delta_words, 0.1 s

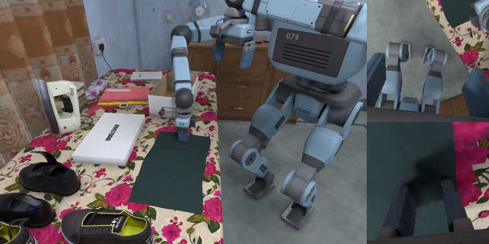R 3 575 815, 0 100 0, 19 0 98, 35. L 146 210 696, 0 100 0, -63 0 77, 94. Camera 1349, 0 53 85, 100 0 0

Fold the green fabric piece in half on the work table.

R left 1 down 2 near 5 close 10 L left 1 tipaway 0
